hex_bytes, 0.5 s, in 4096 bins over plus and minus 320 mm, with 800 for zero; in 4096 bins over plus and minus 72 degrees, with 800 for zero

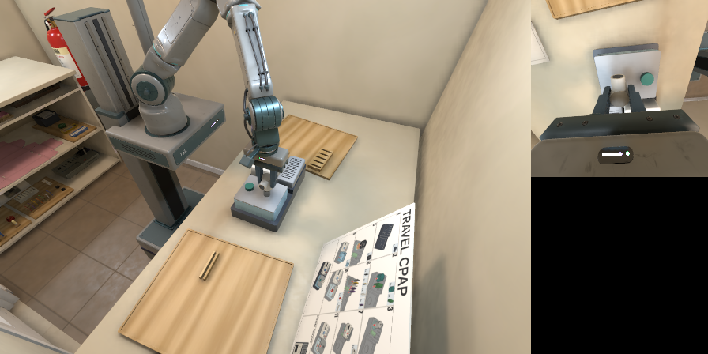R -9 539 518, 0 100 0, -91 0 42, 30. Base. Camera 679, -2 71 70, 100 2 0

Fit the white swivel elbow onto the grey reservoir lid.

8197FB81D80980A7F2C5C800800800
